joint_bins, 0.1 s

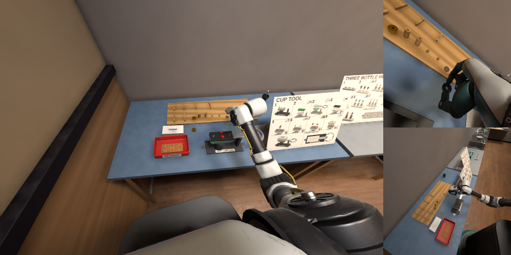R joints 14 28 103 21 -79 15, 505 -387 98, 1 1 -100, 98 -17 1, 9, tips 18 30 107, 18 63 108, 6 45 63, -10 42 57, -22 42 51. Torso joints 444. Base. Head -15 50. Camera 66 -25 663, 62 -16 -77, -26 -97 0

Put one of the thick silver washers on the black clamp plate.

118 132 147 130 122 139 0 128 128 128 128 128 128 128 128 128 128 128 128 128 128 128 128 128 128 128 128 128
